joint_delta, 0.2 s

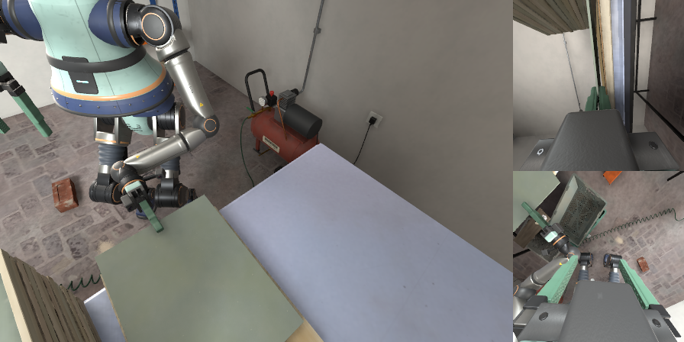R joints 104 3 -81 80 -78 102 -101, 409 39 244, 0 0 -100, 0 -100 0, 80. L joints 19 28 -55 95 -57 -93 5, 505 301 33, 73 68 -2, -3 1 -100, 2. Torso joints 257. Camera 781 528 594, -66 0 -75, -6 100 6

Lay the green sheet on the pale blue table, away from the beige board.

R500501500501500500500500 L505508505530497490475498
